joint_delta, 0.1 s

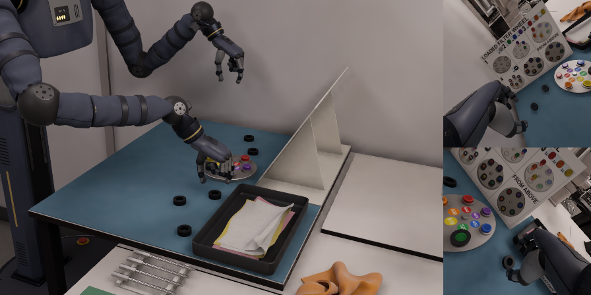R joints 48 22 -73 78 29 -51 42, 594 -47 50, 0 0 -100, 93 36 0, 30, tips 15 15 125, 15 78 125, 6 43 74, -10 41 66, -22 39 60. L joints 8 21 11 124 24 -96 4, 475 327 209, 0 0 -100, -100 -1 0, 27, tips 15 -18 125, 15 -76 126, 6 -43 74, -10 -40 66, -22 -39 59. Torso joints 770. Base. Camera 1059 -1116 670, -35 84 -41, 92 40 2

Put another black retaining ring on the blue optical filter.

R497501500489501511494499t500500500m500500500l500500500 L500500500500500500500499t500500500i500500500m500500500r500500499l500500500 B500500500
